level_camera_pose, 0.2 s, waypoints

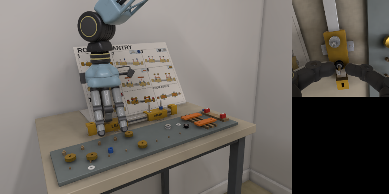R -137 231 632, 0 100 -1, 32 -1 -95, 16, tips 0 -21 158, 30 119 162, 0 18 160, -30 118 163. Camera 272, -1 26 97, 100 5 0
R466558408500600499532499405016t500500500i500500500m500500500r500500500

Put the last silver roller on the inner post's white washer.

R468551408500600499532499405017i500504496m500499500r500508493
